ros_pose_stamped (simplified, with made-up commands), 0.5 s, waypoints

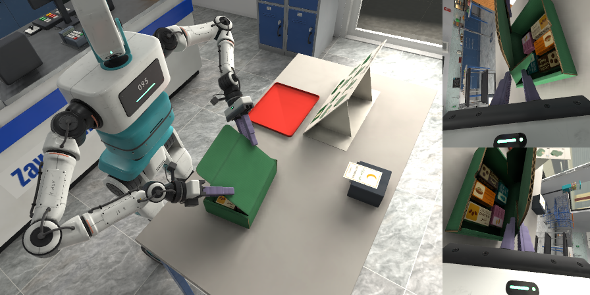R 472 -88 921, 60 62 -51, 64 1 77, 7. L 454 129 927, 62 -58 -52, -64 0 -77, 26. Base. Camera 814 -559 1818, -39 53 -75, 88 47 -12
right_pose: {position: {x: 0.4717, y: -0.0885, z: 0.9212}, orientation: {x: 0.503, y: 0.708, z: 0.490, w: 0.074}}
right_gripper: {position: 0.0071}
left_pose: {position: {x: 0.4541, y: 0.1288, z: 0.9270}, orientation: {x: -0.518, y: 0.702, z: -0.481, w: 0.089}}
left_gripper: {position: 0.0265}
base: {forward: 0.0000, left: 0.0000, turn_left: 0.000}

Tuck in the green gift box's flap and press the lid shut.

right_pose: {position: {x: 0.4722, y: -0.0889, z: 0.9197}, orientation: {x: 0.506, y: 0.706, z: 0.490, w: 0.073}}
right_gripper: {position: 0.0000}
left_pose: {position: {x: 0.4195, y: 0.1766, z: 0.9831}, orientation: {x: -0.542, y: 0.706, z: -0.451, w: 0.068}}
left_gripper: {position: 0.0890}
base: {forward: 0.0002, left: -0.0001, turn_left: 0.000}
